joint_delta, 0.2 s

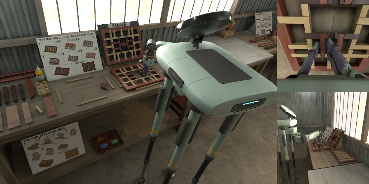R joints 64 102 -79 129 -74 91 -35, 587 15 27, 0 0 -100, 98 20 0, 22. Torso joints 579. Base. Camera -547 612 861, 70 -34 -63, -35 -93 11

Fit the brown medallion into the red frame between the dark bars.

R498513524491525512502500 B500500500
